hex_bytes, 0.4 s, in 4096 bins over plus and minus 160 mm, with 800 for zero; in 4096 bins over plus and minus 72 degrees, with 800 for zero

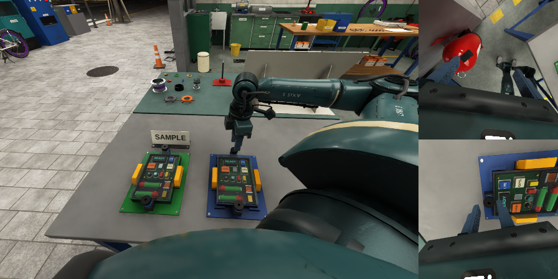R 94 391 386, 0 100 0, 10 0 -99, 34. L -568 242 -16, 0 100 0, 80 0 60, 110. Base. Head -37 44. Camera 479, 0 69 72, 100 0 0

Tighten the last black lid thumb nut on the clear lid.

AFE6615077FB80A4E35CD800800800800800800000800800800800800
